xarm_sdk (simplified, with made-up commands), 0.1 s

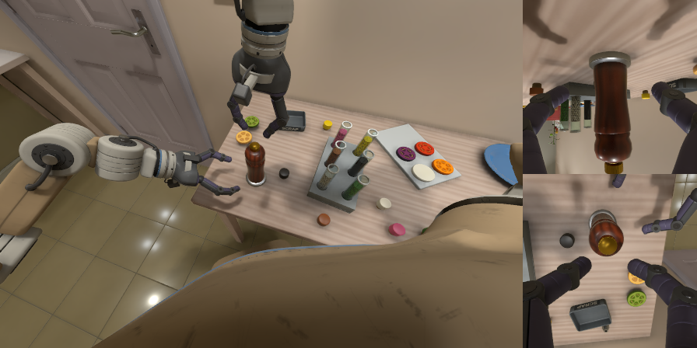R 349 -91 207, 3 9 -100, 62 78 9, 35, tips 0 -26 146, 0 25 147. L 347 -15 64, 0 -79 -62, 100 -1 0, 80, tips 0 49 146, 0 -48 147. Base. Head -18 59. Camera 89 -20 471, 49 -16 -86, -30 -95 0
right.set_servo_cartesian([349.3, -90.9, 206.7, 174.9, -2.0, 141.3])
right.set_gripper_position(234)
right.move_thumb(0.0, -26.2, 146.2)
right.move_index(0.0, 25.1, 146.6)
left.set_servo_cartesian([346.6, -15.3, 63.5, 179.7, 51.8, 89.4])
left.set_gripper_position(542)
left.move_thumb(0.0, 49.0, 146.3)
left.move_index(0.0, -48.0, 146.9)
base.move(0.0, 0.0, 0.0)
head.move(-17.7, 59.1)

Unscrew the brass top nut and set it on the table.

right.set_servo_cartesian([347.9, -88.9, 204.6, 177.4, -1.4, 132.2])
right.set_gripper_position(237)
right.move_thumb(0.0, -26.0, 146.4)
right.move_index(0.0, 26.0, 147.1)
left.set_servo_cartesian([346.5, -15.1, 63.6, 179.7, 51.8, 89.4])
left.set_gripper_position(545)
left.move_thumb(0.0, 49.2, 145.9)
left.move_index(0.0, -48.4, 146.9)
base.move(0.1, -0.1, 0.0)
head.move(-17.7, 59.0)
